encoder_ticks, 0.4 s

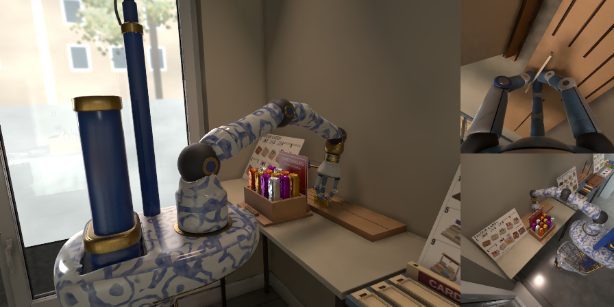R joints -17 64 -8 52 11 78 10, 602 154 59, -25 1 -97, 97 0 -25, 3, tips 0 -12 147, 7 4 147, -6 4 147. Torso joints 539. Base. Camera -127 -691 449, 37 91 -18, 92 -38 -5
1850,2779,1961,2644,2171,2937,2158,3,0,-12,147,7,4,147,-6,4,147,539,0,0,2048

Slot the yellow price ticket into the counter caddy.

1852,2770,1961,2638,2170,2952,2158,0,0,1,141,-6,-4,138,7,-4,138,539,0,0,2048
